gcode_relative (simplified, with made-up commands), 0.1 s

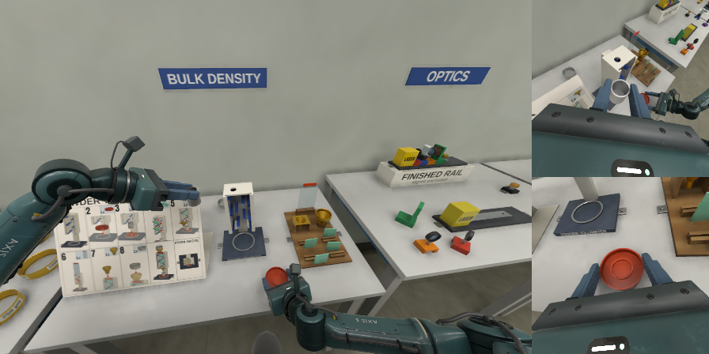R 424 -35 20, 78 28 -56, 35 -94 1, 73. L 470 192 336, 57 -62 -53, -73 -68 0, 31. Base. Camera 119 0 607, 84 0 -54, 0 -100 0

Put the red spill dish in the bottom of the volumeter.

T1 G91 G1 X0.0 Y0.0 Z3.3 A0.0 B0.0 C0.0 S67.6
T2 G91 G1 X0.0 Y0.0 Z0.0 A0.0 B0.0 C0.0 S25.5
